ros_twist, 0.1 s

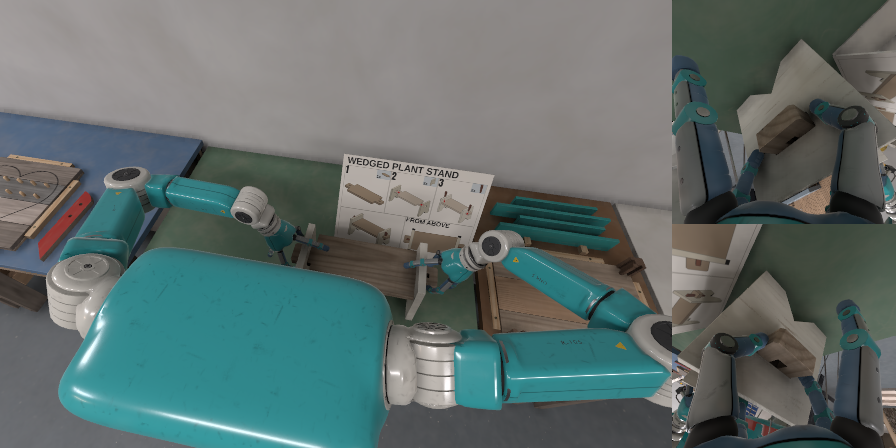R 314 -344 129, 1 47 -89, -100 1 0, 49, tips 0 -31 122, 75 0 122, 0 32 122, -75 0 122. L 319 14 119, -2 -49 -87, 100 -3 -1, 76, tips 0 44 123, 97 0 108, 0 -44 123, -96 0 108. Base. Camera -87 -145 878, 57 8 -82, 18 -98 2

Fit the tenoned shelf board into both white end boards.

right_twist: {linear: {x: 0.000, y: 0.059, z: 0.001}, angular: {x: 0.04, y: 0.10, z: -0.01}}
right_gripper: {position: 0.034}
right_thumb: {thumb_x: 0.000, thumb_y: 0.000, thumb_z: 0.000}
right_index: {index_x: 0.000, index_y: 0.000, index_z: 0.000}
right_middle: {middle_x: 0.000, middle_y: 0.000, middle_z: 0.000}
right_ring: {ring_x: 0.000, ring_y: 0.000, ring_z: 0.000}
left_twist: {linear: {x: 0.000, y: 0.000, z: 0.000}, angular: {x: 0.00, y: 0.00, z: 0.00}}
left_gripper: {position: 0.076}
left_thumb: {thumb_x: 0.000, thumb_y: 0.000, thumb_z: 0.000}
left_index: {index_x: 0.000, index_y: 0.000, index_z: 0.000}
left_middle: {middle_x: 0.000, middle_y: 0.000, middle_z: 0.000}
left_ring: {ring_x: 0.000, ring_y: 0.000, ring_z: 0.000}
cmd_vel: {linear: {x: 0.000, y: 0.000}, angular: {z: 0.00}}
